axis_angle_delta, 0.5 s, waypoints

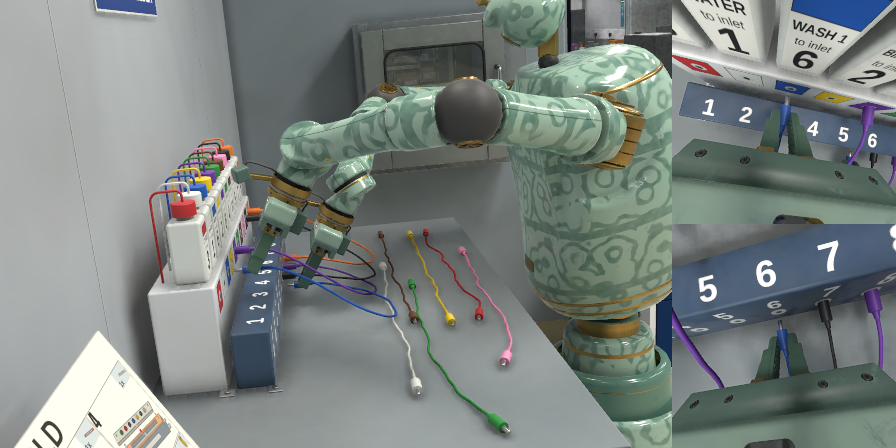R 608 58 47, 51 0 -86, 1 -100 1, 12. L 679 238 143, 51 0 -86, 1 -100 0, 12. Base. Camera 552 1420 504, -1 -97 -25, -100 3 -9

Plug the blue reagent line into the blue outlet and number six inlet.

right position: 0.6 0.0 0.0; rotation: 0.74 0.14 0.66 0.4; gripper: 0.0
left position: 0.5 0.0 0.0; rotation: -0.18 0.59 -0.79 0.9; gripper: 0.0
base: 0.0 0.0 0.0
